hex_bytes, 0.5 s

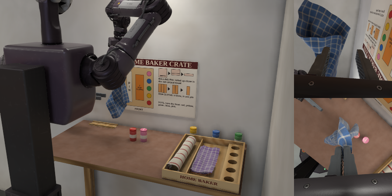R -140 225 1429, -10 97 22, 91 0 42, 3. L -256 440 1532, 94 0 -35, 35 0 94, 45. Base. Camera 672, 0 28 96, 100 0 0

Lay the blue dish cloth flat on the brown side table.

800800800800800800F897607E88887FF8D37FCB9E800800800
